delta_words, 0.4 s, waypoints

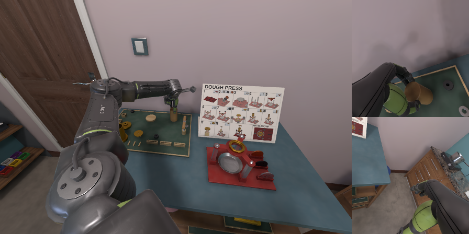R 497 324 -62, 0 100 0, 77 0 63, 96, tips 15 -12 123, 21 106 124, 4 106 125, -13 107 122, -28 104 102. L -14 475 684, 0 100 0, 20 0 -98, 40, tips 15 -18 124, 24 -73 125, 6 -73 125, -10 -42 57, -22 -41 52. Base. Head 51 38. Camera 575, 0 62 79, 100 0 0

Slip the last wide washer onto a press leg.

R right 0 L left 20 up 9 away 14 close 15t501480495i499511498m500511497r500499499l500500499 B500500500
